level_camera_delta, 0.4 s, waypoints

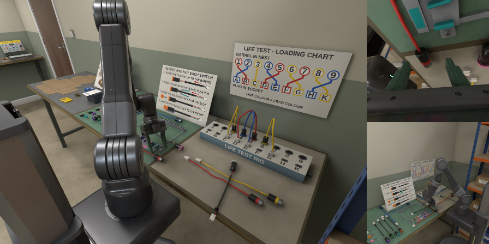R -129 557 710, 20 86 -47, 81 12 58, 63. Base. Camera 605, -1 51 86, 100 2 0

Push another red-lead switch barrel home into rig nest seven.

R504528490500500500500
